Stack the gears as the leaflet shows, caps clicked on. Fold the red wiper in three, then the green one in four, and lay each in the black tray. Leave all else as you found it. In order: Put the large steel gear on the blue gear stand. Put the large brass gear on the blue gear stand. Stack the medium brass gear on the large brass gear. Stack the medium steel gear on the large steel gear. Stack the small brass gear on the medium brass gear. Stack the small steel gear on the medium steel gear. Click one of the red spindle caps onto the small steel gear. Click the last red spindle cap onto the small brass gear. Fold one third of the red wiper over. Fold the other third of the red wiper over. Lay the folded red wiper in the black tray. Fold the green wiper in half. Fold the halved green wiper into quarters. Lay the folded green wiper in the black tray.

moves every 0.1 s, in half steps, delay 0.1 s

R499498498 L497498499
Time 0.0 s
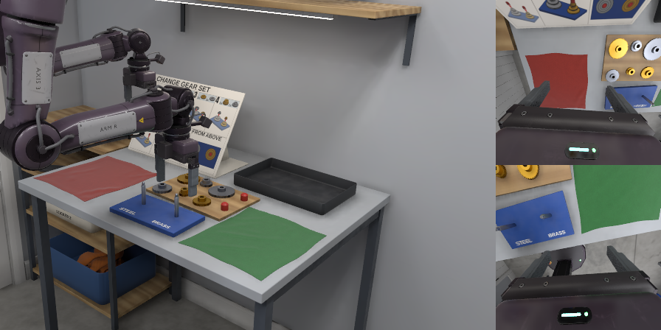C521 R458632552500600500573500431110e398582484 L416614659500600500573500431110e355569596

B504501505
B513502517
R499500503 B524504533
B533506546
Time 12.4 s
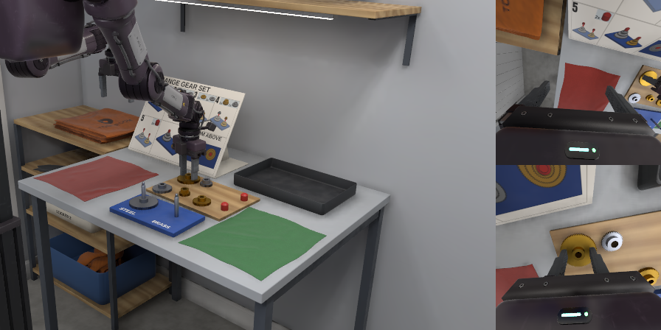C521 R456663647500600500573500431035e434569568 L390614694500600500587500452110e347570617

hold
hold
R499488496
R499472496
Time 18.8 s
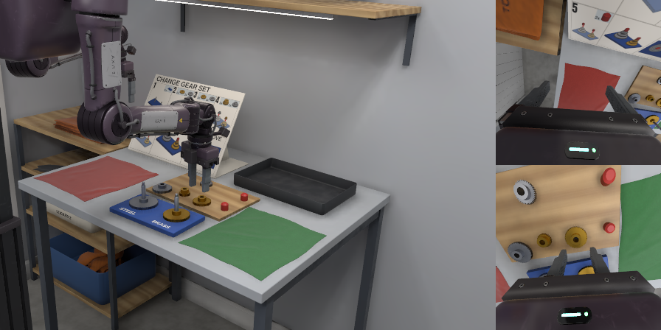C521 R469654603500600500573500431044e422582525 L391614694500600500587500452110e347569617

R506510511
hold
hold
hold
R499512498
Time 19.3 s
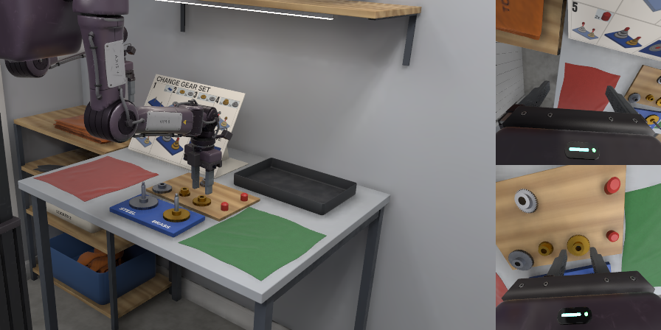C521 R470656605500600500573500431044e425582528 L391614693500600500587500452110e348569617

R499526498
R499530498
R499528498
R499516498
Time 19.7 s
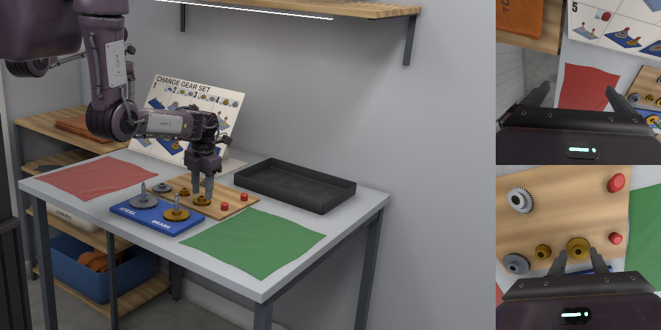C521 R470661605500600500573500431044e426582529 L391614693500600500587500452110e348569617

hold
R497498499
hold
R497498499500500500468
R499498498
hold
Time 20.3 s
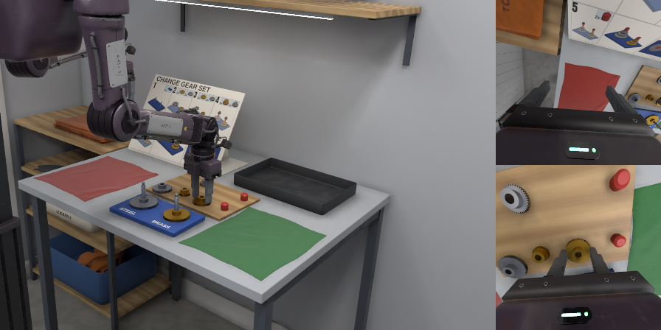C521 R470663605500600500573500431044e426582530 L391614693500600500587500452110e348569617

hold
hold
hold
R499496498
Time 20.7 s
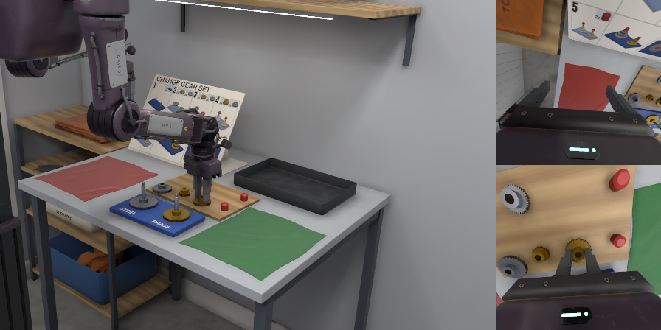C521 R470663605500600500573500431024e426582530 L391614693500600500587500452110e348569617

R499482498
R496464495
R487440481
R478422461
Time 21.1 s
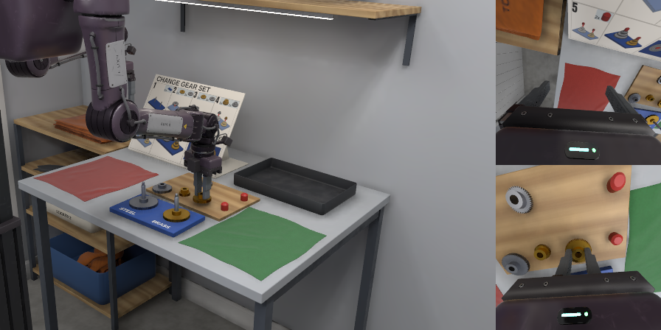C521 R470660605500600500573500431024e425582529 L391614694500600500587500452110e348569617

R466426440
R457444424
R453468415
R454486416
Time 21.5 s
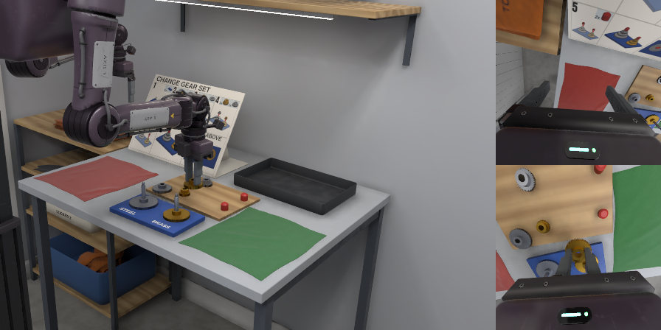C521 R463645593500600500573500431024e416581515 L390614693500600500587500452110e348569617

R463498437
R477502459
R489502481
hold
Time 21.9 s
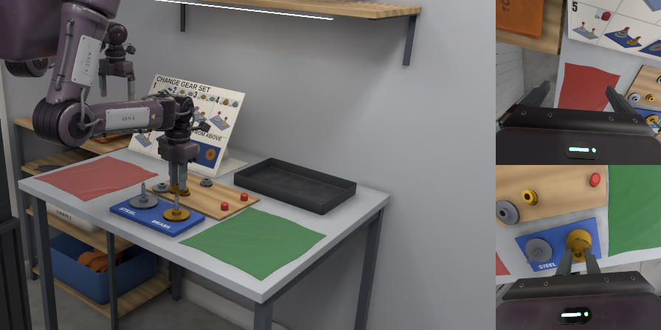C521 R455643579500600500573500431024e408577502 L390614693500600500587500451110e348569617

hold
hold
R499508496
R498518494
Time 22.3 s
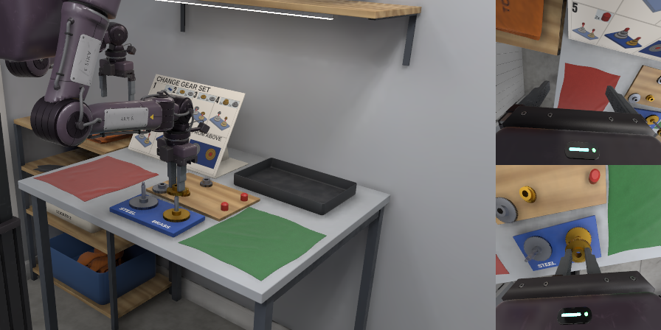C521 R455644579500600500573500431024e408577502 L391614694500600500587500452110e348569617

R499520496
R499520498
hold
R499506498
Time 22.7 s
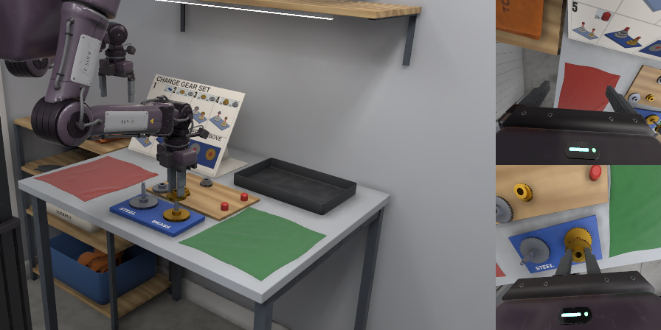C521 R455648578500600500573500431024e408577502 L390614693500600500587500452110e348569617

hold
hold
R499512498
R499530498
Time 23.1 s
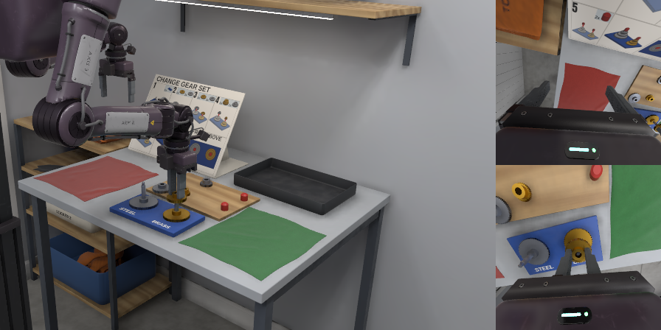C521 R455649578500600500573500431024e408577502 L391614693500600500587500452110e348569617

R499536498
R499532498e517504505
R499520498
hold
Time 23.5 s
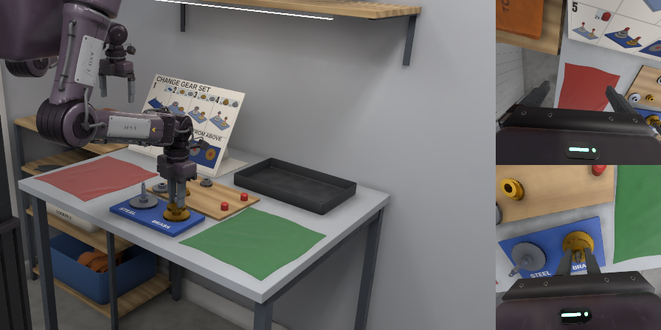C521 R455657579500600500573500431024e411577503 L391614693500600500587500452110e348569617

hold
R499500496500500500520
hold
hold
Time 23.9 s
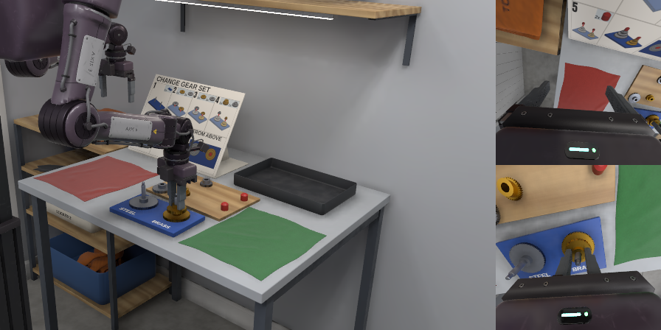C521 R455657579500600500573500431025e411577503 L390614693500600500587500452110e347569617

hold
hold
hold
R497496499
R498484501
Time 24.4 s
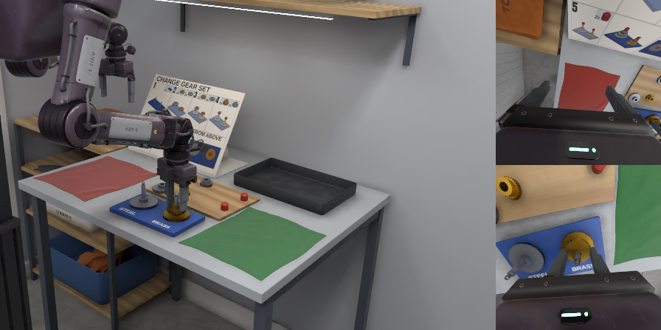C521 R455657578500600500573500431044e411577503 L391614693500600500587500452110e348569617

R498466501
R495444510
R490432525
R479458556
